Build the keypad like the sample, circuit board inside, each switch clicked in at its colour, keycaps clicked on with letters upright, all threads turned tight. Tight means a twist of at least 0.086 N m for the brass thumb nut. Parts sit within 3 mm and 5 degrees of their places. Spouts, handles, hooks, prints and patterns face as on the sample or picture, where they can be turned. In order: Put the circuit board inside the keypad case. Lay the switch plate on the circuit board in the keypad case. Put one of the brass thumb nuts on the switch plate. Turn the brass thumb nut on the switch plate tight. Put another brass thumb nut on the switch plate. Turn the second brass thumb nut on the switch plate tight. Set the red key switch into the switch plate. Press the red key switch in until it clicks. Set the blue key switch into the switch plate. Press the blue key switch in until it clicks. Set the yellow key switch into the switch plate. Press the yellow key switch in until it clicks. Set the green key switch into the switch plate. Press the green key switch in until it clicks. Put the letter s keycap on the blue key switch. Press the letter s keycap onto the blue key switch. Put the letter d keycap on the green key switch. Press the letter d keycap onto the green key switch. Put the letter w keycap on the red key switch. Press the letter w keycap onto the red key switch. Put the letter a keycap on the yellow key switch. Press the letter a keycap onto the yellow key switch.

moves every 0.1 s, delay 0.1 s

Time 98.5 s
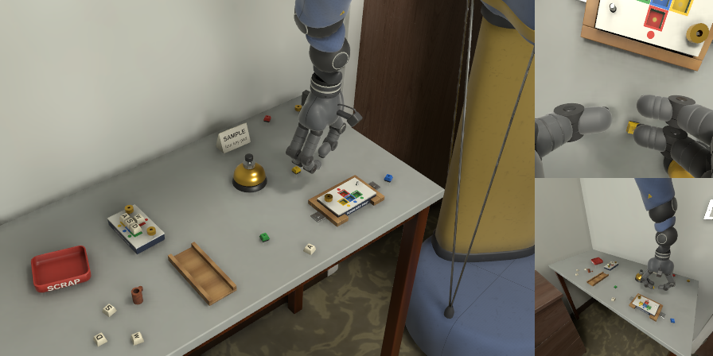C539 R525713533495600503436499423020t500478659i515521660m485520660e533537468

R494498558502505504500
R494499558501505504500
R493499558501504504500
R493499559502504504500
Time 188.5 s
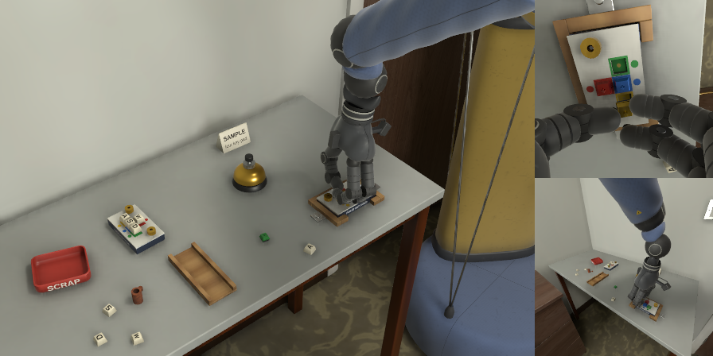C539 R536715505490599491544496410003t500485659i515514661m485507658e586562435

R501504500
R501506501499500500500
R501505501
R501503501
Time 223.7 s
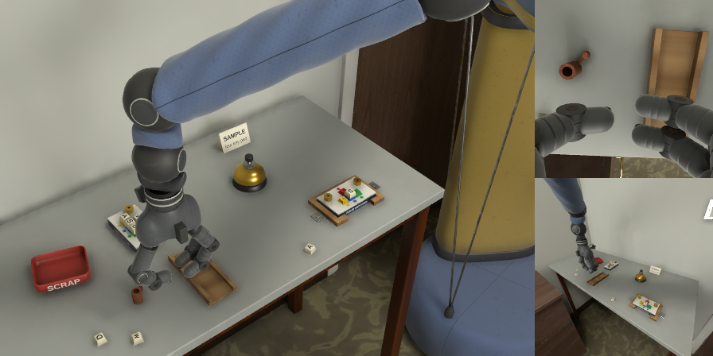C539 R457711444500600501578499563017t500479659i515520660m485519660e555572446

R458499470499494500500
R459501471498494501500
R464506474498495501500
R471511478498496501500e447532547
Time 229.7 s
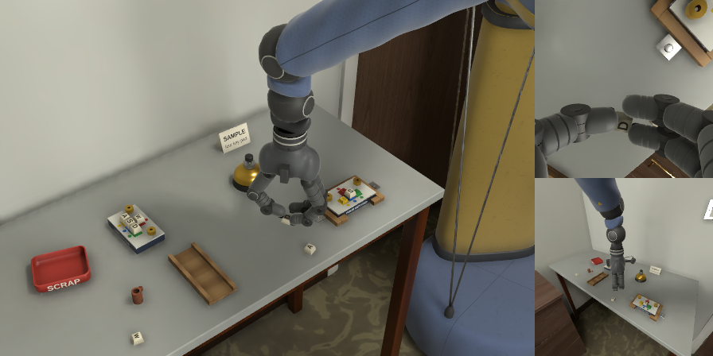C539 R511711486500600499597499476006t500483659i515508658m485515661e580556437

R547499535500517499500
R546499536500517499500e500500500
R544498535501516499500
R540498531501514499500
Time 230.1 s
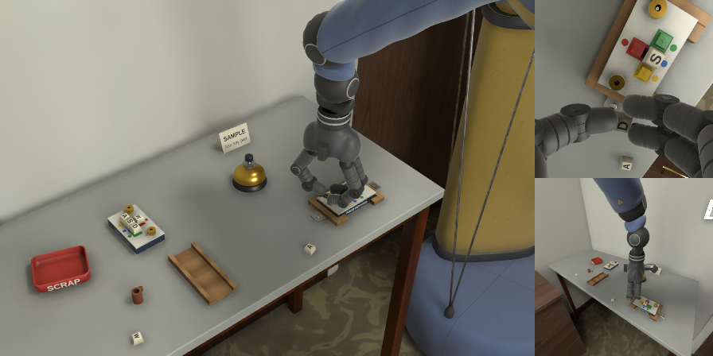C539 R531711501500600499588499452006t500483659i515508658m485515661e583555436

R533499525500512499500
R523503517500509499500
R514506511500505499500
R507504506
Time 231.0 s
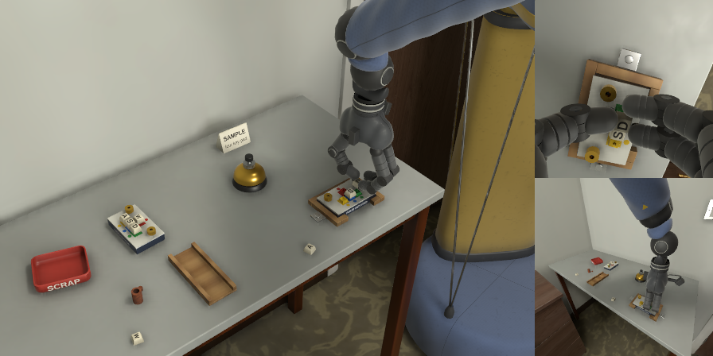C539 R547713513501600499577498436006t500483659i515508658m485515661e583559436

R500502500501501500500
R501504500
R502506501
R501505501
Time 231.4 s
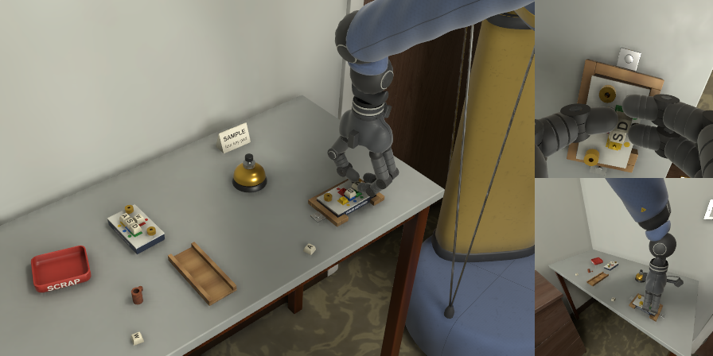C539 R547715513501600500576499435006t500483659i515508658m485515661e584561436

R500503501
hold
hold
hold
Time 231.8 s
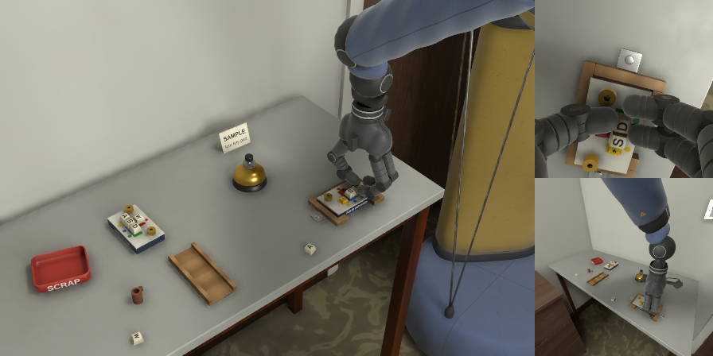C539 R547717513501600500576499435006t500483659i515508658m485515661e584563436

Rt500502499m500496498
Rt500500499m500499500
Rt500498500i500502500m500502500
Rt500497500i500503500m500503500
R501499501t500495500i500505500m500505500
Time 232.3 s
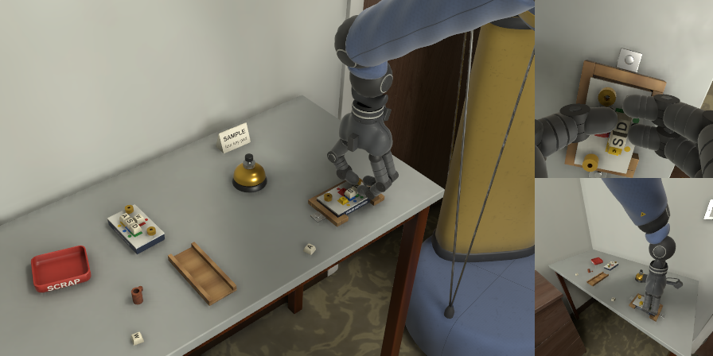C539 R547717513501600500576499435007t500482659i515509658m485515661e584563436

Rt500497500i500508501
Rt500499500i500508502m500502500
hold
Rt500501500
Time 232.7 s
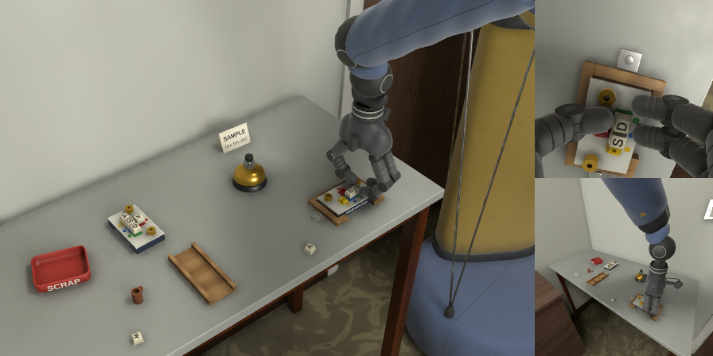C539 R547717513501600500576499435017t500479659i515516659m485519661e584563436

hold
Ri500501500
hold
R501496501
R501491500
R502490498
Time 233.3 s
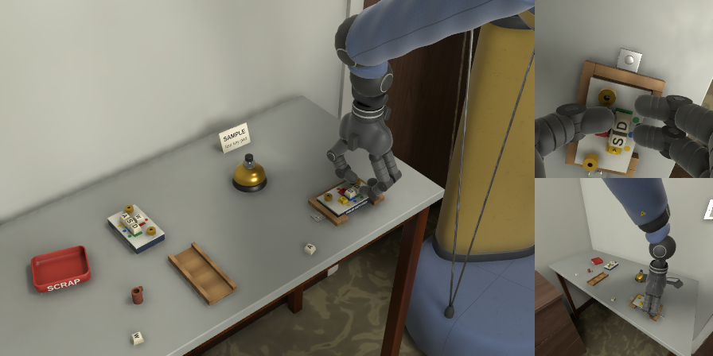C539 R547716513501600500576499435017t500479659i515519660m485519661e584562436

R504494495500500501500
R505498493
R505499492500500501500
R504500493
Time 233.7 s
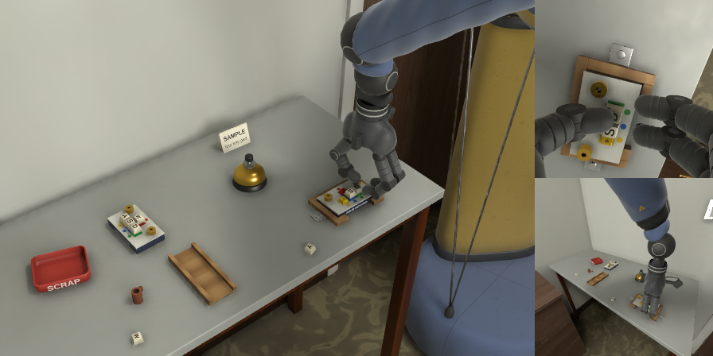C539 R548714510500600500576500435017t500479659i515519660m485519661e588560435

R502501497
R501502500
R501503501
R501504501
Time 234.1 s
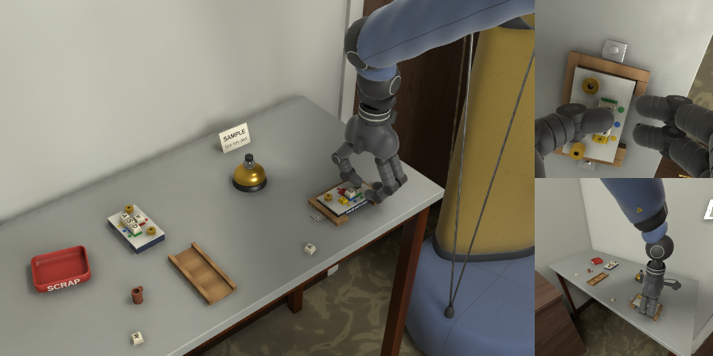C539 R549715508500600500576500435017t500480659i515519660m485519661e591560434

R502506500
R502509499
R503511499
R503512498t500498504
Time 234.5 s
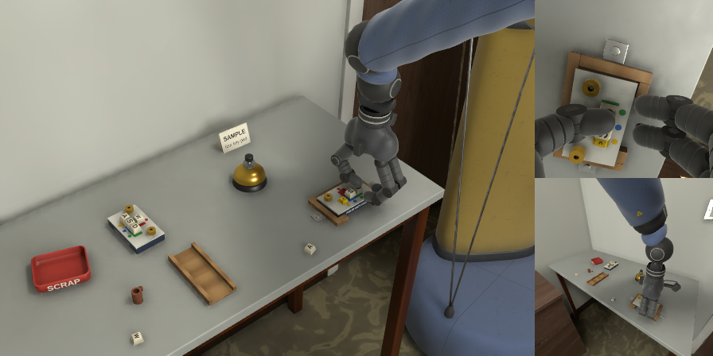C539 R548717509499600501576501435016t500481655i515519660m485519661e592562434

R504512498t500498506
R504512498
Rt500498508
Rt500497509
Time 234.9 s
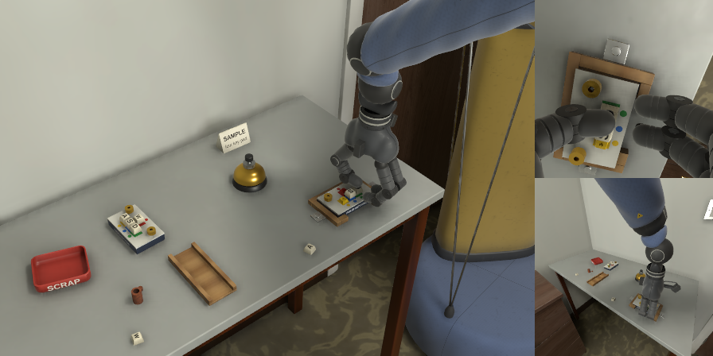C539 R548717509498600501576502435016t500481653i515519660m485519661e593563433

Rt500497510
Rt500497511
Rt500496512
Rt500495512
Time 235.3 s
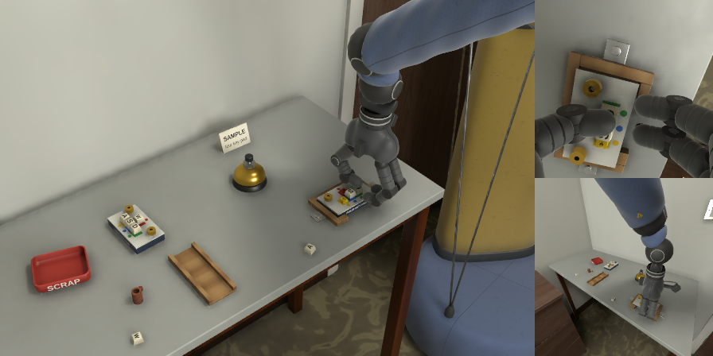C539 R548717509498600502576502435015t500481654i515519660m485519661e594563433

R504511498t500495513e489507502
R504508498t500494513e489504502
R503505498t500493513e489502502
R503503499t500492512e489503502
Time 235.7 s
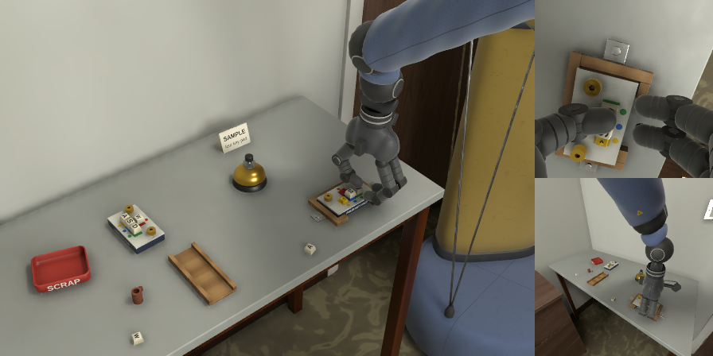C539 R548716508498600502576503435015t500481658i515519660m485519661e594561433

R502502500e488500502
R501500500t500492508
R500495501t500492506
R499488500499499499500t500493504
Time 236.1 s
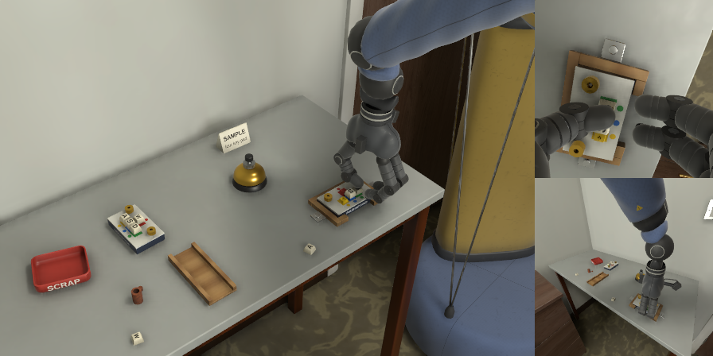C539 R549714508499600501576501435017t500480664i515519660m485519661e592559434

R495486497500496500500t500495501
R490491492500491500500t500502494
R481496484500486500500t500505492
R472499477500480499500t500505493
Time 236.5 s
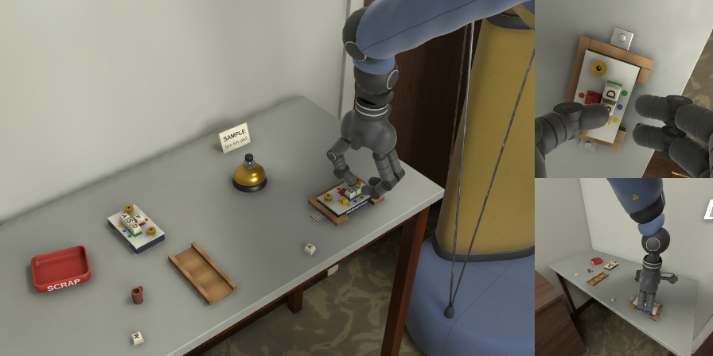C539 R545710505500600501582501443021t500475664i515519660m485519661e592554434

R464499471500475500500
R460500468499472500500
R459499466499471500500
R459499465500470500500
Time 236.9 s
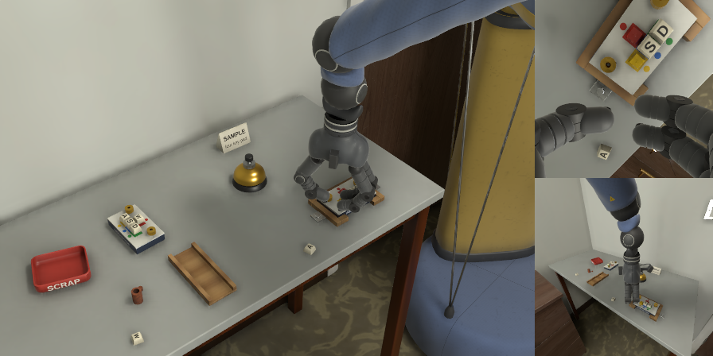C539 R529710492500600500597500477017t500479659i515519660m485519661e591554435

R459499466500470501500e490509502
R459499465499470500500e487511502
R458498466499471500500e486514502
R458499466499471501500e486517502
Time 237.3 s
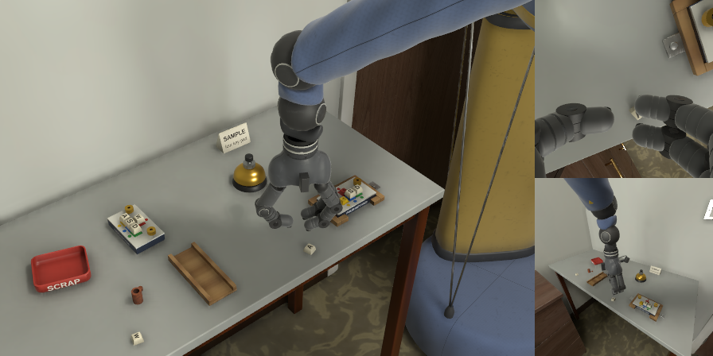C539 R511710476501600501598499522017t500479659i515519660m485519661e588557435

R459499466499470501500
R459499466499470501500
R459499465499471500500
R458499466499471500500
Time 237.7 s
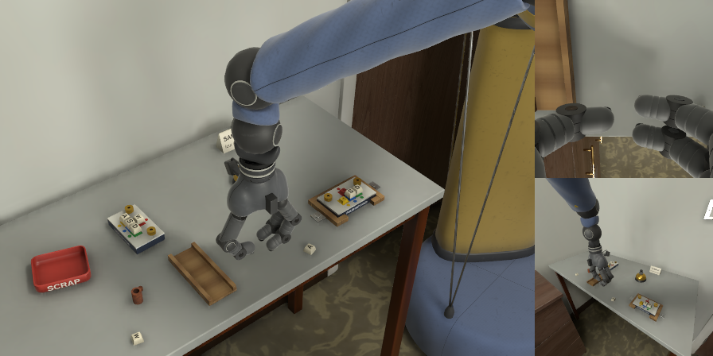C539 R493710461500600501578499562017t500479659i515519660m485519661e583563436

R458498466499470500500
R458499466499471501500
R459499466498471501500
R459499466498470500500
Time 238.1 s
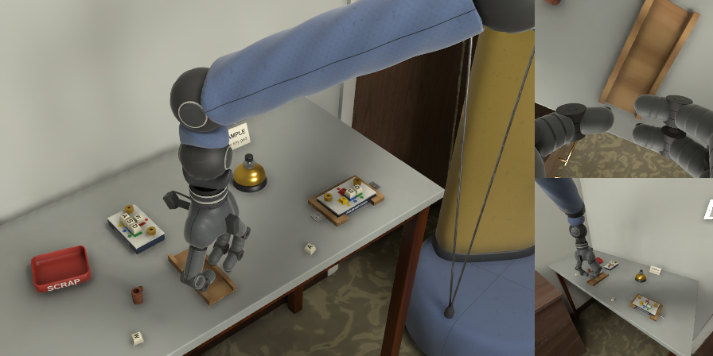C539 R474711446500600501544499590017t500479659i515519660m485519661e573572439

R459499466499470500500
R459500466499471500500
R463504470498474500500
R468509474498478500500
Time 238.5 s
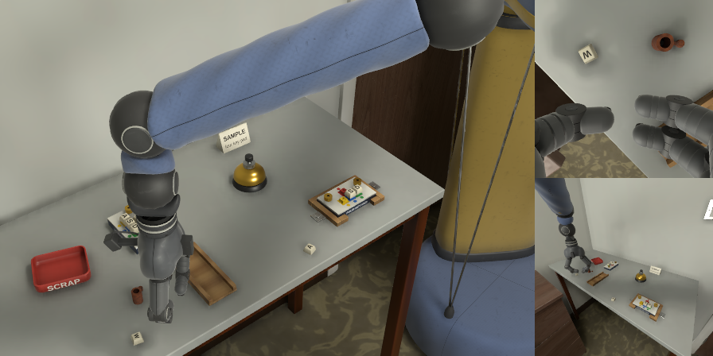C539 R456711431501600502501498600017t500479659i515519660m485519661e559581445

R477511481498483501500
R485509488498489501500
R493505494498495501500
R498501499
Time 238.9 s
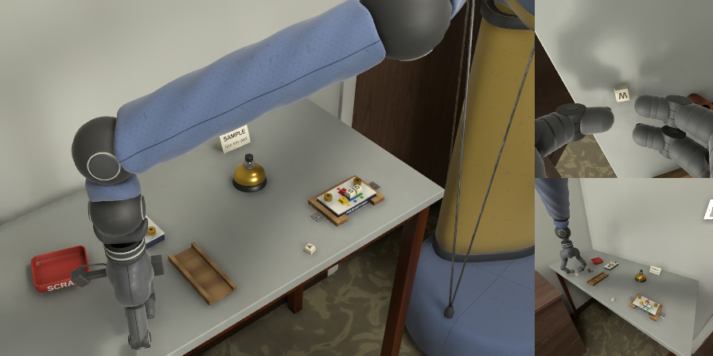C539 R447716423500600501479499598017t500479659i515519660m485519661e546589453

hold
R501498501499500500500
hold
hold
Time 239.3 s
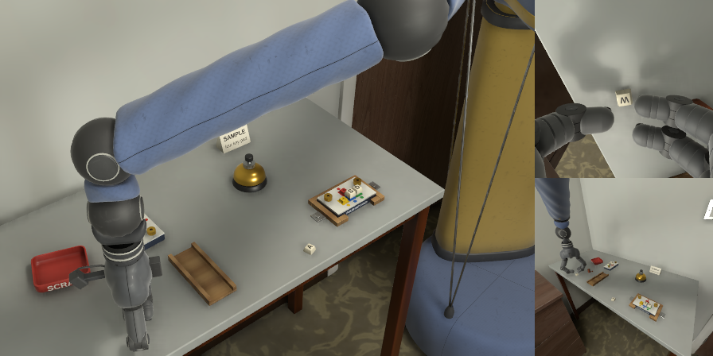C539 R446716423500600500478500598017t500479659i515519660m485519661e545589453

R502500501
R502502501
R502505501500499500500
R502508502
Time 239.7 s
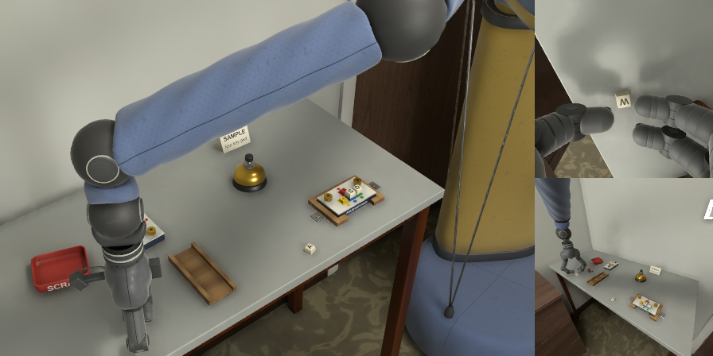C539 R446717422500600500478500598017t500479659i515519660m485519661e545590454

R502509502
R501509502
R501506502
R501503502
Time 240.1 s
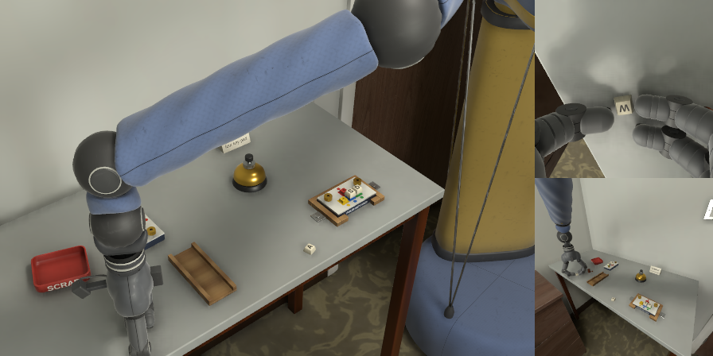C539 R446722423500600500477500597017t500479659i515519660m485519661e544593455

hold
hold
R502498501
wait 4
R502498502
hold
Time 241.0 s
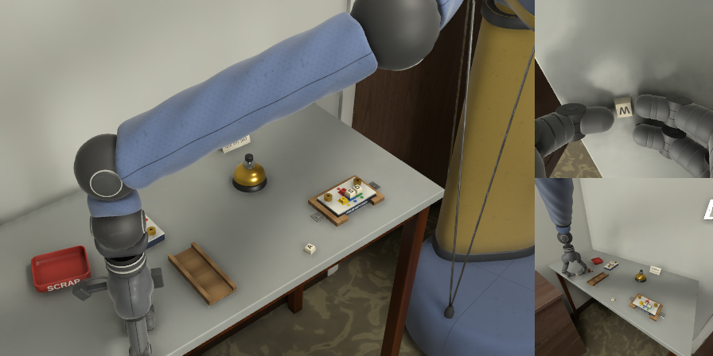C539 R447723422500600500477500597017t500479659i515519660m485519661e544594455

hold
hold
Rt500504500i500495500m500494499
hold
Rt500504500i500495500
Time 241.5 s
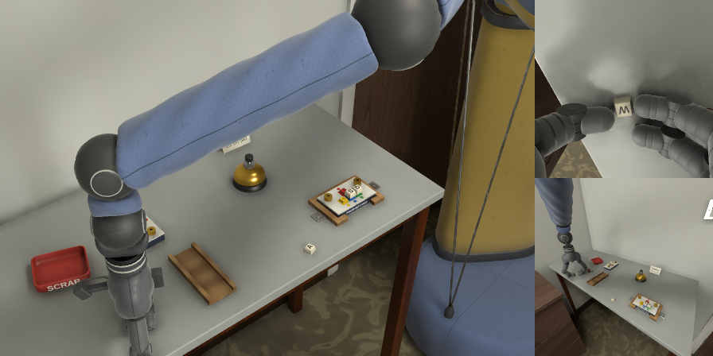C539 R447723423500600500477500597013t500481659i515517660m485517660e544594455

Rt500504500i500495500m500495500
Rt500499500i500499500m500496501
Ri500500499m500495500
Ri500500499m500495500
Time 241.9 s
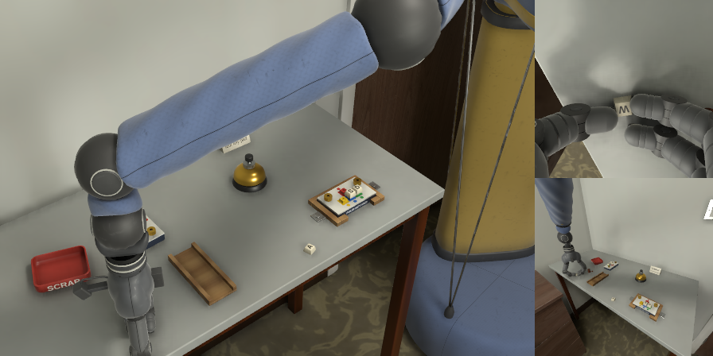C539 R447722423500600500477500597008t500482659i515515661m485511660e544594455

Rt500503499i500498499m500500499
Rt500505498i500496499m500500499
Rt500501500i500499500m500499500
Rt500502499i500498499m500498500
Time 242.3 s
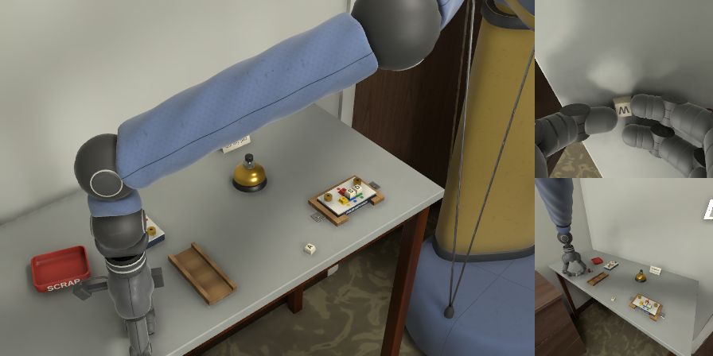C539 R447723423500600500477500597007t500483659i515515660m485509659e544594455

Rt500504498i500496498m500496499
hold
Rt500505498i500495498m500497499
Rt500505497
hold
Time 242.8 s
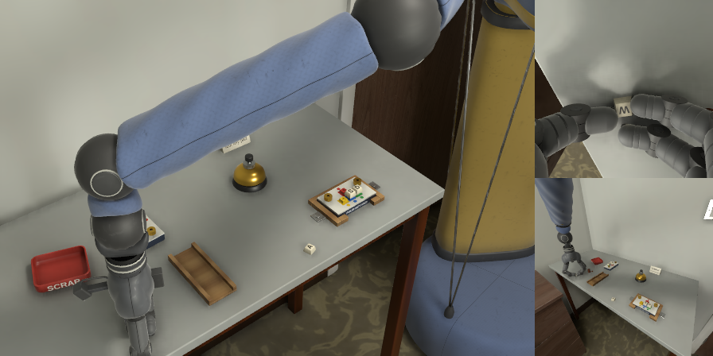C539 R447723423500600500477500597005t500483659i515515661m485505659e544594455

hold
R502491502
R502483502
R506474506500497500500e503487497
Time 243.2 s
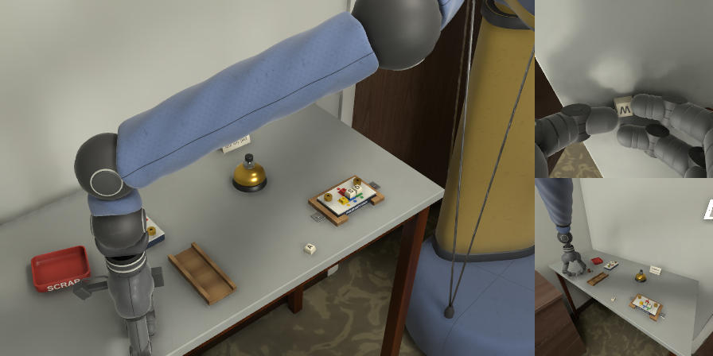C539 R447722423500600500477500597004t500484659i515515661m485504658e544593455

R512471512500494500500e511485491
R520477519500490500500
R527488526501486500500t500504498i500494497
R533495533501482500500e528496485
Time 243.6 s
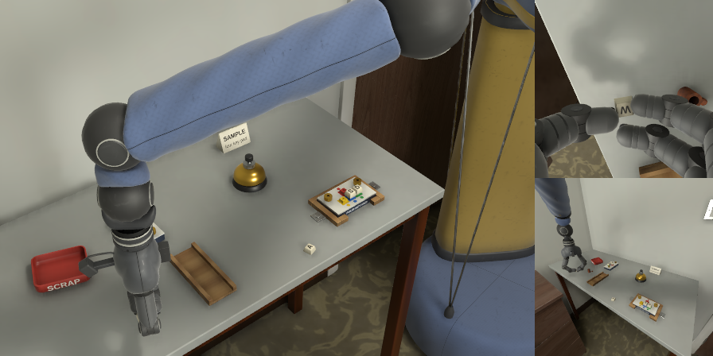C539 R451712427500600499469501595004t500484659i515515661m485504658e553586448

R537498538500479500500e528497486
R540498540500478500500e532507487
R540499540501478500500t500505498i500493496m500499500e533515489
R540500540502478499500e528506491
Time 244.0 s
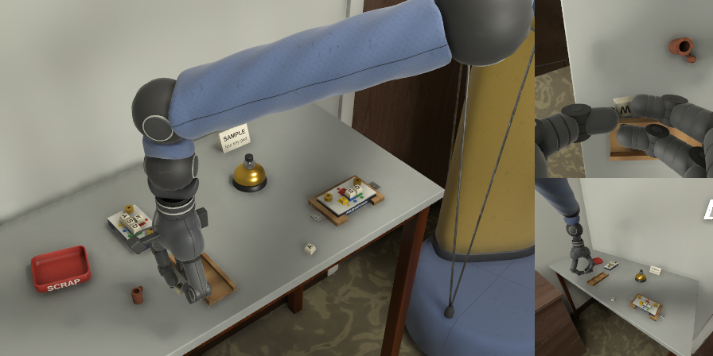C539 R466710442499600498443501582004t500484659i515515661m485504658e569585441

R540499540501477499500e521498493
R540498540501477499500e521502494
R539499541501478500500e521498494
R540500541501478500500e517495495
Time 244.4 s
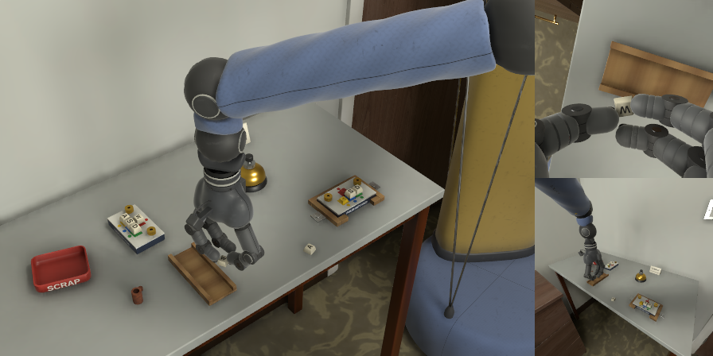C539 R483711459500600498419501558003t500484659i515515661m485504658e583585436

R540499540501478499500e516499496
R540499540501478499500e516506497
R540499540501478499500e511495497
R540498540501478499500e507493498
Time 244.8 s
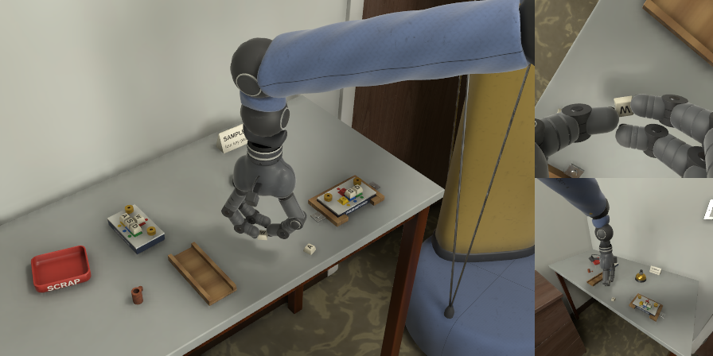C539 R500711476499600498404500529003t500484659i515515661m485503658e592584434

R540498539501478499500e510504499
R539499540500478500500e513514499
R539499540500478500500e508511500
R539499539501478499500e497493500
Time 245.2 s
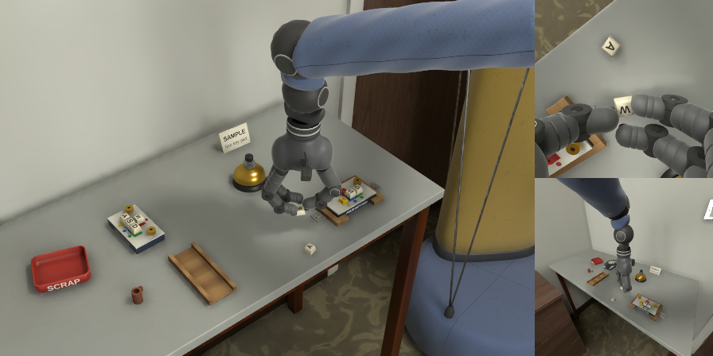C539 R517711492499600498400499496003t500484659i515515661m485503658e597584433

R538499538501478499500e494489499
R533498533500481499500
R527499527500485499500
R519502519501490500500
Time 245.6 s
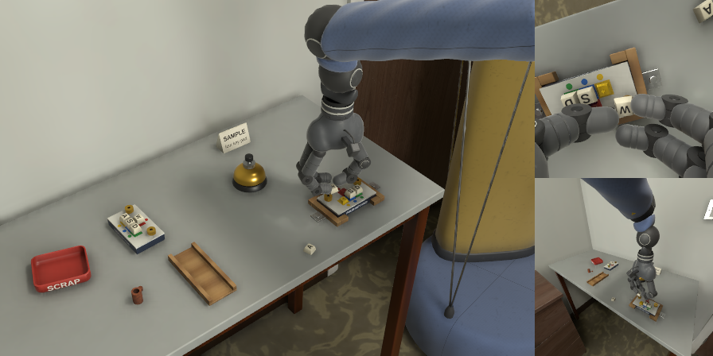C539 R532711508500600498406499466003t500484659i515515661m485503658e596582433

R512506512501494500500
R506504506
hold
R500499501500500499500
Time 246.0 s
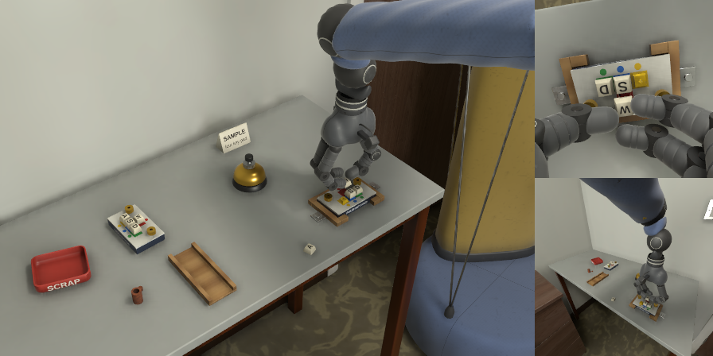C539 R538713513500600499410499456003t500484659i515515661m485503658e597586433

hold
hold
hold
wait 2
R500499501
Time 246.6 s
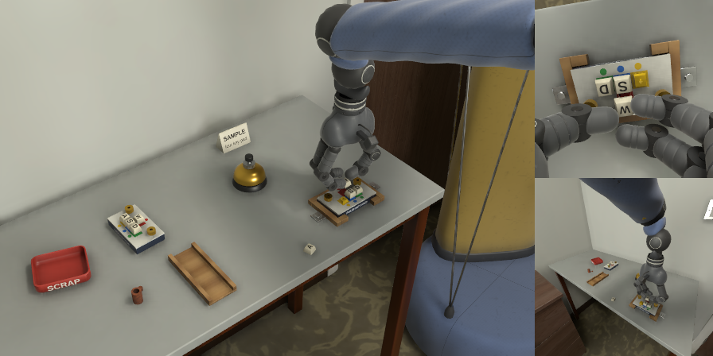C539 R538713513501600499410500456003t500484659i515515661m485503658e596586434

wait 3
R501500501500499501500
R500502501500498501500
R500505501
R500506501
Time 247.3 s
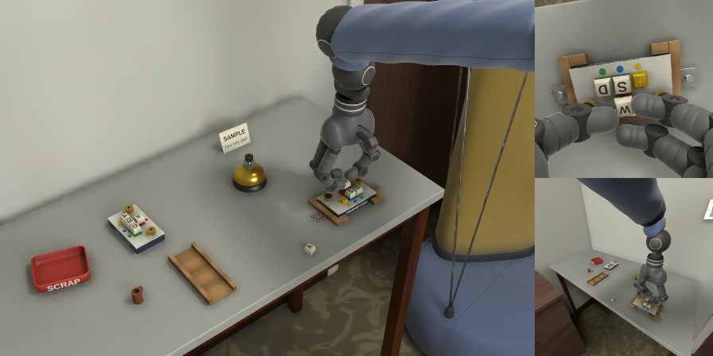C539 R537714513500600499411499454003t500484659i515515661m485503658e597587434

R501505501
R501503502
hold
R501499501
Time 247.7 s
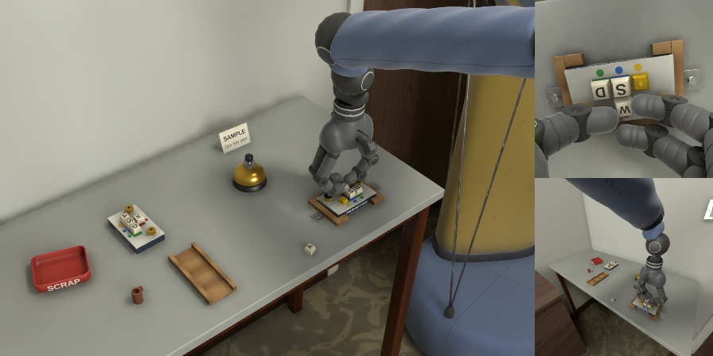C539 R537716513500600499411499454003t500484659i515515661m485503658e597590434

hold
hold
Rt500502499i500496498
Rt500501500i500499500
Rt500498500i500502500m500502500
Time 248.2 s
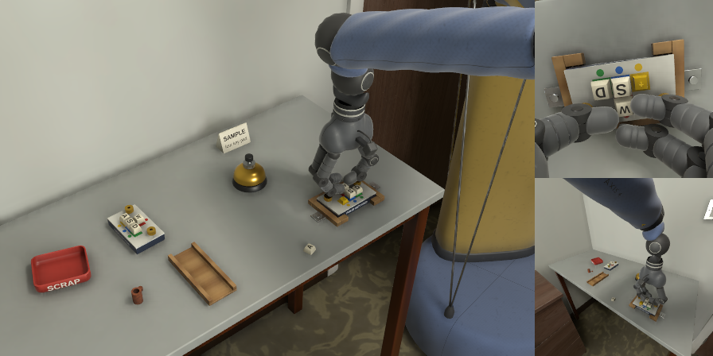C539 R537716513500600499411499454003t500484659i515515661m485503658e597590434

Rt500497500i500503500m500503500
Rt500495500i500505500m500505500
Ri500505500m500513501
Rt500498499i500502499m500512501
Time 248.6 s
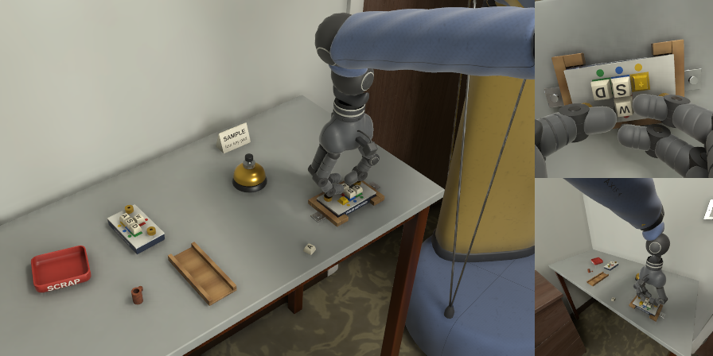C539 R537716513500600499411499454009t500481660i515518661m485506658e597590434

Rt500500499i500500499m500510501
Rm500505501
Ri500499500
hold
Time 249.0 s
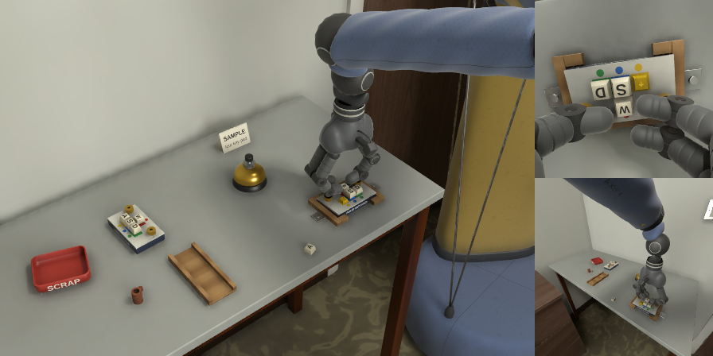C539 R537716513500600499411499454017t500479659i515520660m485518660e597590434

hold
R501496501
R501492501
R501492501500504500500
R500495501500509500500
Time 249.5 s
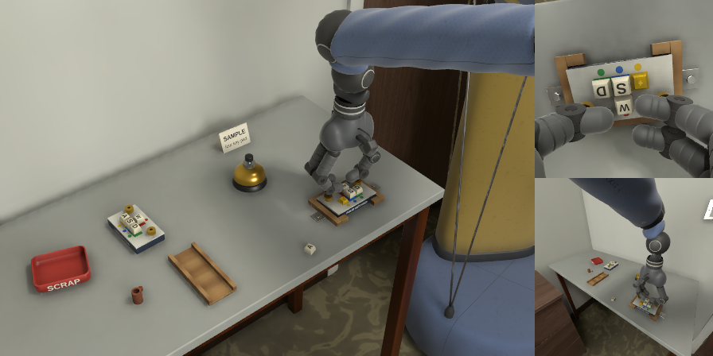C539 R537715513500600499411499455017t500479659i515519660m485519660e597589434

R498498501500514500500
R497499501500520500500
R497499500500525500500
R497498500500527500500e495494500
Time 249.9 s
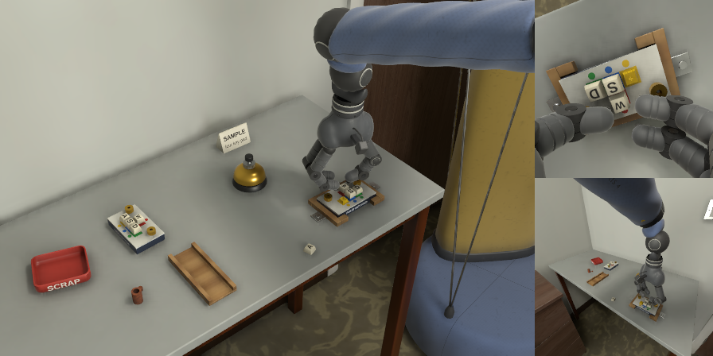C539 R536714513500600499402500478017t500479659i515519660m485519660e596587434

R497498500500527500500
R497498500501525500500
R498499500501521500500
R499499500500516501500
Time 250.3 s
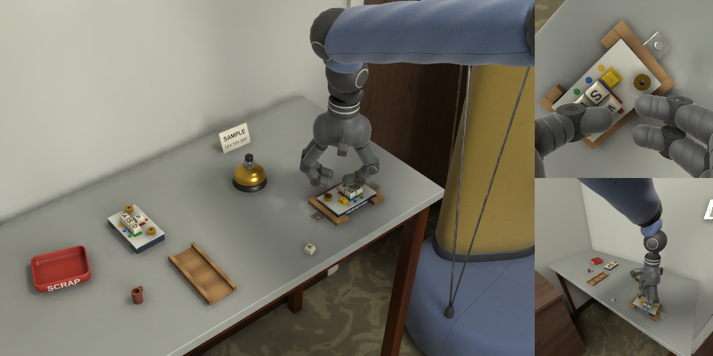C539 R535714513500600500401500516017t500479659i515519660m485519660e594585434

R499499501500511501500
R500500501500505500500
R501502501
R501503501500500500500
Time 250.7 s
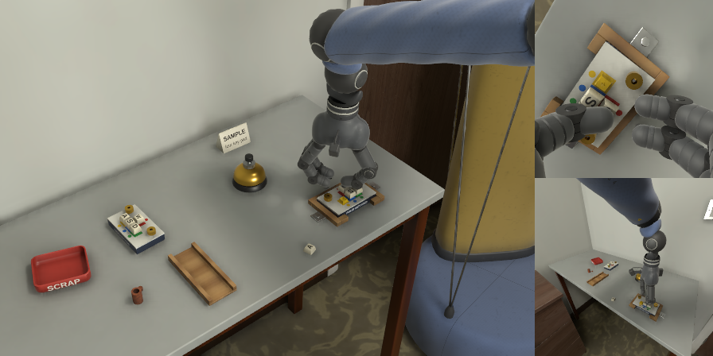C539 R534715513500600500405500530017t500479659i515519660m485519660e594584434

R501504501
R500506501
R499509502
R498512502t500499503
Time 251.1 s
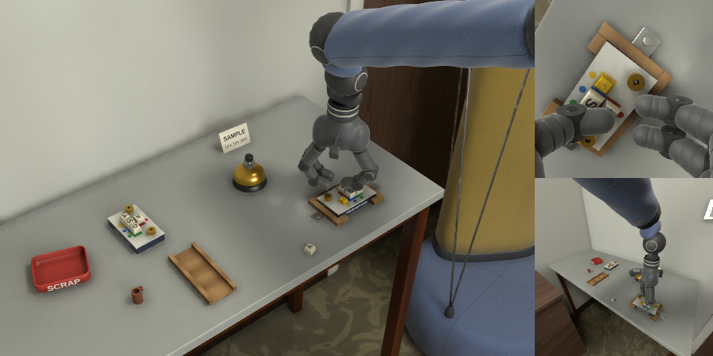C539 R534716513501600500405500530016t500480656i515519660m485519660e594585434

R497512502t500499505e500510501
R497512502
R496513502
Rt500498508
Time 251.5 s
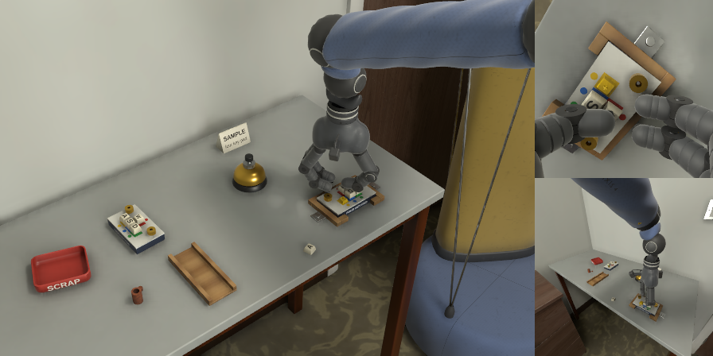C539 R535717513502600500405502530016t500481653i515519660m485519660e592586434

Rt500498510
Rt500497511
Rt500497512
hold
